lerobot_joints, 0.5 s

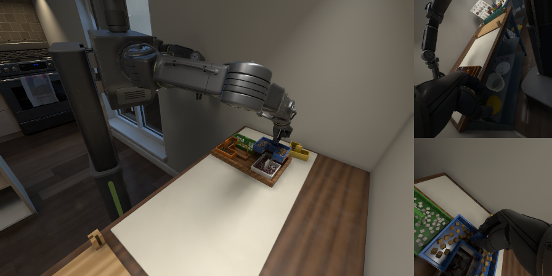R joints 98 68 -123 91 89 -31 7, 543 -376 102, -7 -2 -100, 95 31 -7, 3, tips 12 32 104, 20 47 105, 6 47 105, -8 34 49, -17 31 48. L joints 84 47 -94 110 113 -60 -55, 414 80 169, 0 1 -100, 32 95 0, 24, tips 13 -21 104, 20 -57 105, 5 -57 105, -8 -34 55, -17 -32 50. Torso joints 829. Base. Camera -69 -778 534, 45 71 -54, 85 -52 4
{"right_j1.pos": 98.2, "right_j2.pos": 67.9, "right_j3.pos": -123.4, "right_j4.pos": 91.4, "right_j5.pos": 88.6, "right_j6.pos": -31.0, "right_j7.pos": 7.2, "right_grip.pos": 4, "right_thumb_x.pos": 12.4, "right_thumb_y.pos": 31.9, "right_thumb_z.pos": 104.5, "right_index_x.pos": 19.8, "right_index_y.pos": 47.4, "right_index_z.pos": 105.0, "right_middle_x.pos": 5.9, "right_middle_y.pos": 47.4, "right_middle_z.pos": 104.7, "right_ring_x.pos": -8.1, "right_ring_y.pos": 34.4, "right_ring_z.pos": 49.1, "right_little_x.pos": -16.5, "right_little_y.pos": 31.1, "right_little_z.pos": 48.0, "left_j1.pos": 83.8, "left_j2.pos": 46.9, "left_j3.pos": -93.7, "left_j4.pos": 110.0, "left_j5.pos": 112.8, "left_j6.pos": -59.7, "left_j7.pos": -54.8, "left_grip.pos": 29, "left_thumb_x.pos": 12.7, "left_thumb_y.pos": -21.1, "left_thumb_z.pos": 104.4, "left_index_x.pos": 19.7, "left_index_y.pos": -57.1, "left_index_z.pos": 105.4, "left_middle_x.pos": 5.4, "left_middle_y.pos": -57.5, "left_middle_z.pos": 105.4, "left_ring_x.pos": -8.0, "left_ring_y.pos": -33.6, "left_ring_z.pos": 55.0, "left_little_x.pos": -17.5, "left_little_y.pos": -32.3, "left_little_z.pos": 50.4, "t1.pos": 828.7, "forward.pos": 0.0, "left.pos": 0.0, "turn_left.pos": 0.0}

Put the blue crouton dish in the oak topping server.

{"right_j1.pos": 94.1, "right_j2.pos": 65.8, "right_j3.pos": -123.8, "right_j4.pos": 89.0, "right_j5.pos": 87.4, "right_j6.pos": -27.3, "right_j7.pos": 8.4, "right_grip.pos": 0, "right_thumb_x.pos": 14.4, "right_thumb_y.pos": 51.2, "right_thumb_z.pos": 96.3, "right_index_x.pos": 18.1, "right_index_y.pos": 38.8, "right_index_z.pos": 101.8, "right_middle_x.pos": 4.4, "right_middle_y.pos": 39.1, "right_middle_z.pos": 101.0, "right_ring_x.pos": -8.2, "right_ring_y.pos": 34.5, "right_ring_z.pos": 48.7, "right_little_x.pos": -15.9, "right_little_y.pos": 31.1, "right_little_z.pos": 48.2, "left_j1.pos": 83.8, "left_j2.pos": 46.9, "left_j3.pos": -93.7, "left_j4.pos": 110.0, "left_j5.pos": 112.8, "left_j6.pos": -59.7, "left_j7.pos": -54.8, "left_grip.pos": 29, "left_thumb_x.pos": 12.6, "left_thumb_y.pos": -20.7, "left_thumb_z.pos": 104.4, "left_index_x.pos": 19.7, "left_index_y.pos": -57.1, "left_index_z.pos": 105.4, "left_middle_x.pos": 5.4, "left_middle_y.pos": -57.5, "left_middle_z.pos": 105.4, "left_ring_x.pos": -8.1, "left_ring_y.pos": -34.0, "left_ring_z.pos": 54.8, "left_little_x.pos": -17.1, "left_little_y.pos": -32.4, "left_little_z.pos": 50.1, "t1.pos": 828.8, "forward.pos": -0.1, "left.pos": 0.0, "turn_left.pos": 0.0}
